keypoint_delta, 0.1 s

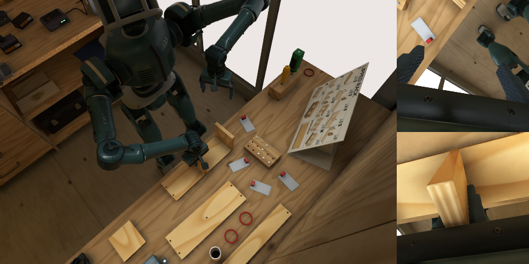R -92 1085 450, 0 100 0, -73 0 -68, 15. L 8 878 673, 0 100 -1, -93 1 36, 110. Base. Camera 1147, -7 87 49, 100 8 0

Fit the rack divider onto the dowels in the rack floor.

R504524492480500500502500520 L502501497499500501499501501 B500500500
